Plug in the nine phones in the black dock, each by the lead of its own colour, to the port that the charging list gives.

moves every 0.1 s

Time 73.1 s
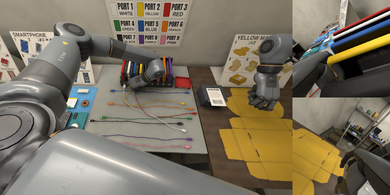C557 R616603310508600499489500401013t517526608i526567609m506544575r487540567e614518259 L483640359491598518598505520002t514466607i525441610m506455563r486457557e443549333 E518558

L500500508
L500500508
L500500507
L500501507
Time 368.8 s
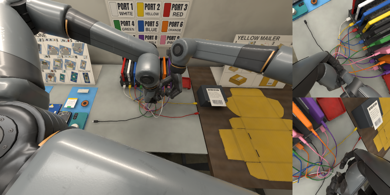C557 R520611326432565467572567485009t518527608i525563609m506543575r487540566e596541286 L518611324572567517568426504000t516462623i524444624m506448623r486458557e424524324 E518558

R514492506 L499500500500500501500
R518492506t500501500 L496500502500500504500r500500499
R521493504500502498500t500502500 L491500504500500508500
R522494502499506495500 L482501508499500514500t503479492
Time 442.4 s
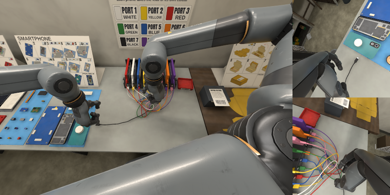C556 R502605325447580527573559466024t517526624i525568625m506566625r487540566e588527318 L445613303532585543519450585020t517481608i526433609m506456575r487460567e380523250 E483556

R481499490510483514500t500503500i499494500m500495500e508496493 L489516498483484498500t501488499i500504500
R485499492509485513500t500503500i500496500e510500492 L490516499483484499500t501498498i500504498m500500499r500500499e503508514
R490499494506489510500t501504499i500497499m500496499 L491517498483485499500t500503500i500501500r500500501e504509515
R495499496504493506500t500501500i500499500m500499500 L491517499483485498500t499500500r500500501
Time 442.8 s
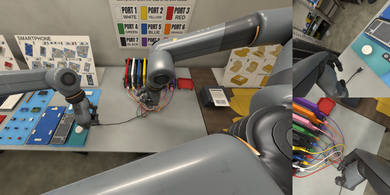C556 R495604321430567523566574488014t517531623i525562624m506562624r487540566e591526315 L440620302525593526496474597014t517477607i525437608m506456574r487460567e381527256 E483556

R498500498502496503500 L491518499483484498500
Rt500499500 L491518499483484498500t500496500m500500501
L492519499484486498500t501498499i500503499r500500499
L493520500487488499500t501492497i499508496m500500498r500500497
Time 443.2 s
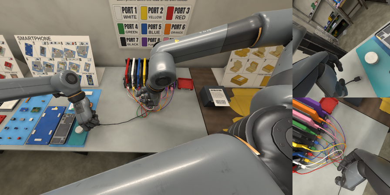C556 R495604321428566523565575490016t517531623i525563625m506562625r487540566e592526314 L437629301524597507474499597009t517473607i525438608m506456575r487460567e383534261 E483556

L495520500492492499500t500499500i500501500m500500499r500500499
L496518499496496500500t499499501i500497501m500500501r500500501
L497516498m500500501
L498513499t500500501
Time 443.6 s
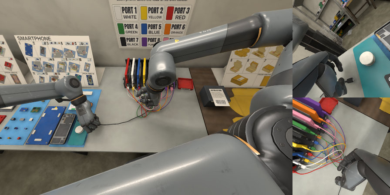C556 R495604321428566523565575490016t517531623i525563625m506562625r487540566e592526314 L435636300524597503468505595008t517471608i525437609m506456575r487460567e383540264 E483556

L499509500
L500505500
hold
hold
hold
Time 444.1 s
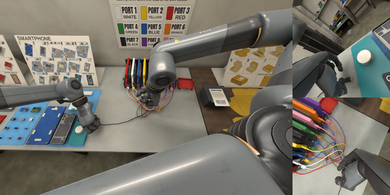C556 R495604321428566523565575490016t517531623i525563625m506562625r487540566e592526314 L435638300524597503469505595008t517471608i525437609m506456575r487460567e383541265 E483556

L500503501
L499508503
L499512504500501499500
L499514505
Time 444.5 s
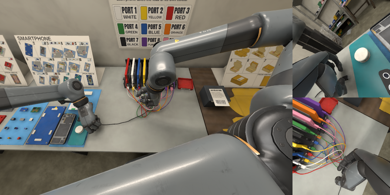C556 R495604321428566523565575490016t517531623i525563625m506562625r487540566e592526314 L435641302525597503469505595008t517471608i525437609m506456575r487460567e384543266 E483556

L500512503
L500508501
hold
hold
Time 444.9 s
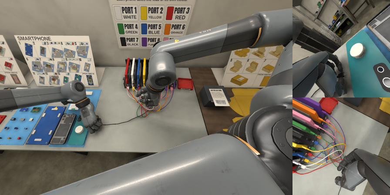C556 R495604321428566523565575490016t517531623i525563625m506562625r487540566e592526315 L435644303525597503469505595007t517470607i525437608m506456575r487460567e385546268 E483556

hold
Lt500495500i500504500
L500502499
Li499504501
Li499504501
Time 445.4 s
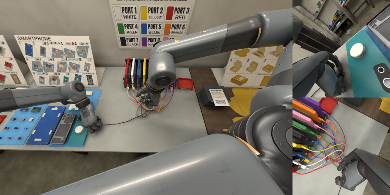C556 R495604321428566523565575490016t517531623i525563625m506562625r487540566e592526315 L435645302525597503469505595001t517466607i525441608m506456575r487460567e385546268 E483556

Lt500503501i500499501
R499500501 Lt501499499i500502499m500500499r500500499
Lt501495497i499505497m500500497r500500497
Lt501492496i499508496
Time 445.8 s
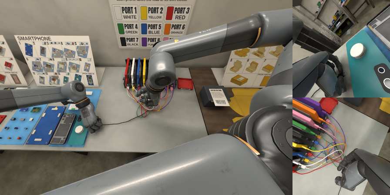C556 R494604321428566523565575490016t517531623i525563625m506562625r487540566e592526315 L435645302525597503469505595001t517466607i525442608m506456574r487460566e385546268 E483556

Lm500500497r500500497
Lt501491497i499509496m500500497r500500497
Lm500500497r500500497
Lm500500497r500500497
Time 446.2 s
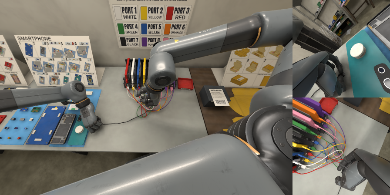C556 R494604321428566523565575490016t517531623i525563625m506562625r487540566e592526315 L435645302525597503469505595000t517465607i525442608m506456570r487460562e385546268 E483556

Li499510495m500500497r500500497
L499500500
L499497500i499509496m500500497r500499497
L500492501
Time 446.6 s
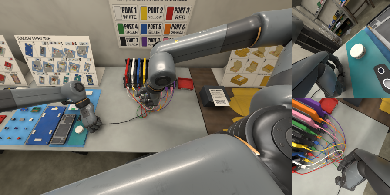C556 R494604321428566523565575490016t517531623i525563625m506562625r487540566e592526315 L435644302525597503469505595000t517465607i525443609m506456566r487459559e385545267 E483556

L502484501t501494498i499506497m500500497e500490499
L504479501501503499500t501497499i500503498m500499498r500499499e500486499
L506478502502508497500
L508478504504513495500r500499500
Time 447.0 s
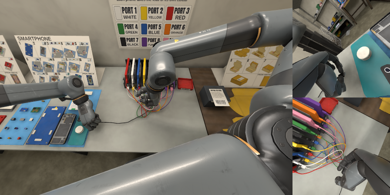C556 R494604321428566523565575490016t517531623i525563625m506562625r487540566e592526315 L437636303527596503475504597000t517466607i525442609m506455563r487458557e385541267 E483556

L509479505506517493500m500500501
L511479506507520492500t501496498i500505497
L513481506508521491500t501495498
L515483507508521491500t501494498i500506497
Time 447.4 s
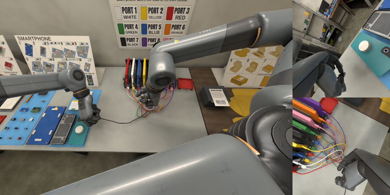C556 R494605321428566523565575490016t517531623i525563625m506562625r487540566e592526315 L442627305539592504503495600000t517465607i525443608m506455564r486457557e385537267 E483556

L516485508507521492500t501493497i499507496m500500499
L517486509507521492500i499508496
L518487510507520491500t501492496i499508495
L519488509507520491500t501493497i499508496r500500499e508494509
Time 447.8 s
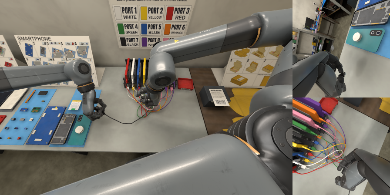C556 R494605321428566523565575490016t517531623i525563625m506562625r487540566e592526315 L449621309551586499532482593000t517465607i525443609m506455563r486457557e388536271 E483556

L519489509508521492500i499507496
L519490509508521492500t501497499i500504498
L520491510508520492500
L520492511508520491500m500500501r500500501
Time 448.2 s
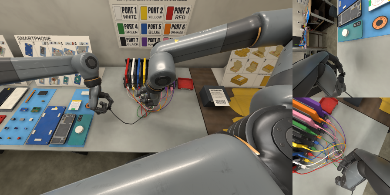C556 R494604321428566523565575490016t517531623i525563625m506562625r487540566e592526315 L458616313560579491556466576000t517466607i525443609m506455563r486457556e392534275 E483556

L520492511508521491500
L521493511507521492500
L522494512508520492500
L522496512508520492500
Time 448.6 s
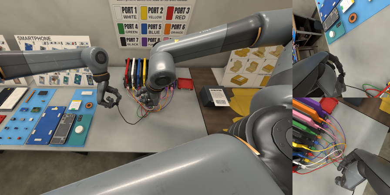C556 R494604321428566523565575490016t517531623i525563625m506562625r487540566e592526315 L467613317566573480570451551000t517466607i525443609m506455564r486457557e397535280 E483556

L521497512508520491500
R500500501500500499500 L521498513507520491500
R500501502 L521499513507519492500
R500501503500501499500 L521500513506515494500e516502512
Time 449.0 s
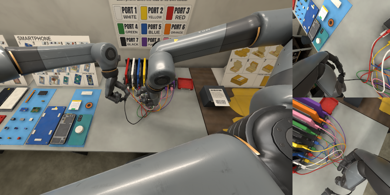C556 R495604322429566523566574490016t517531623i525563625m506562625r487540566e592526315 L477612323566567467575437523000t517466607i525443609m506455564r486457557e403538285 E483556

R500501503 L521501513504509496500e517502512
R500501502500500499500 L519501512502504498500e517501511
R500501501500500499500 L515502510e513503508
R500500501 L510502507501500500500
